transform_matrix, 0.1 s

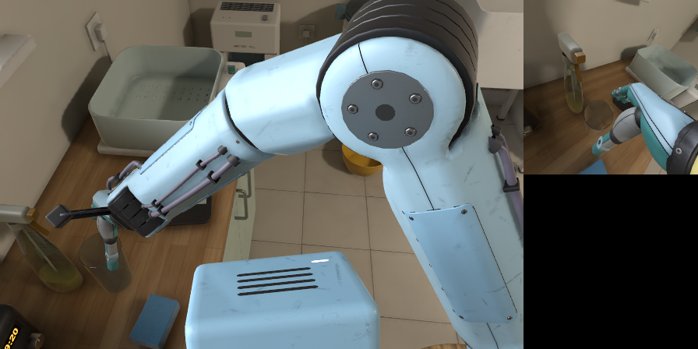R 435 554 968, -18 29 -94, 85 53 0, 96, tips 15 -12 123, 21 106 124, 4 106 125, -13 107 122, -28 104 102. Camera 62 223 1598, 66 8 -75, 10 -99 -1
matrix: -0.497 0.849 -0.180 0.435 0.799 0.528 0.288 0.554 0.339 0.000 -0.941 0.968; gripper: 0.096; thumb: 0.015 -0.012 0.123; index: 0.021 0.106 0.124; middle: 0.004 0.106 0.125; ring: -0.013 0.107 0.122; little: -0.028 0.104 0.102

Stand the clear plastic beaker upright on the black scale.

matrix: -0.496 0.850 -0.179 0.433 0.799 0.528 0.290 0.558 0.341 0.001 -0.940 0.967
